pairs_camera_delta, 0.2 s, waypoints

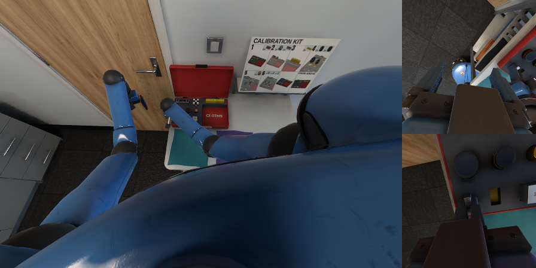R -165 -104 920, 1 18 98, 100 3 -2, 12. L -362 -137 781, 0 41 91, 93 -34 15, 94. Base. Head -22 66. Camera 864, 0 -41 -91

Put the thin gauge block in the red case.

R: position x=+0 y=+2 z=+4 grip=-5 | L: position x=+0 y=+0 z=+0 | base forward=+0 left=+0 turn_left=+0.0
